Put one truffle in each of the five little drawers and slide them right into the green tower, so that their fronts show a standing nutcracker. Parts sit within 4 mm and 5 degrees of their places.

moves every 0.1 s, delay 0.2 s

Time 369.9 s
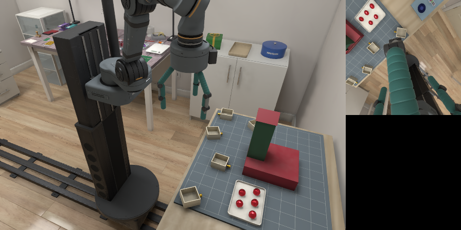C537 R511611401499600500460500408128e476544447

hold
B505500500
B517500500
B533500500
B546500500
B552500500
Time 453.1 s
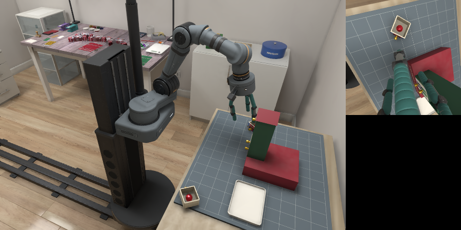C537 R583670465524597500597476510080e515590498

R527531525501481500500
R516525515501488499500
R507518506501495499500
R502509501
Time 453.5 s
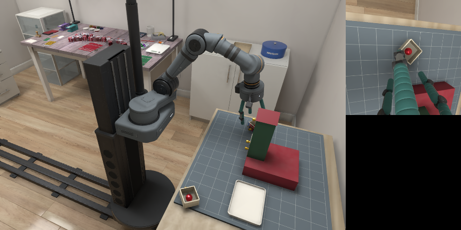C537 R595684478520598509589479540080e528596496

hold
R500500499500500499500
hold
hold
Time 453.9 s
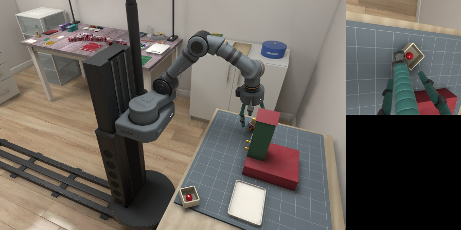C537 R596687478520597510588478542080e531598496

R501506500
R501513500
R500518499
R499519499
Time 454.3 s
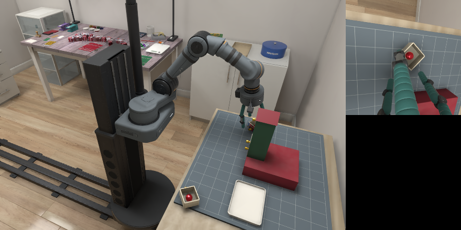C537 R596689478521597510588477542080e531598495

R499516500
R500511500500500500486
R500505500
hold
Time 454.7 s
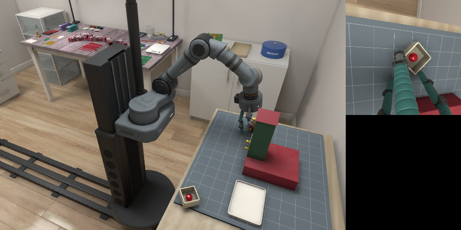C537 R596696478521597510588477542080e532600495

hold
R500499500
R500494500
R500487500
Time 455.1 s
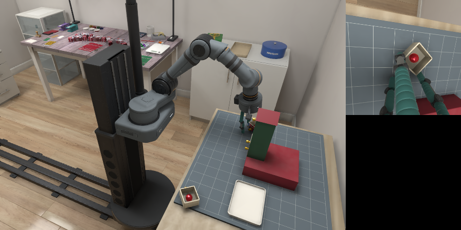C537 R596697478520597510588477542067e533601494

R497477498500502500500
R492470495500505501500
R482469488500511501500
R473472481500517502500
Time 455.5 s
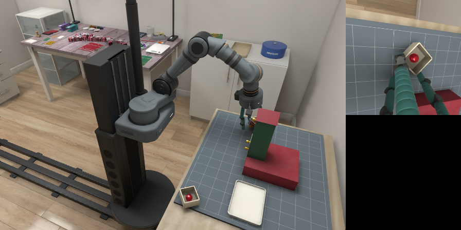C537 R595690477521597509589477540067e531598495

R465476476500522502500
R461480473500524501500
R460482471500524501500
R460481469500523501500
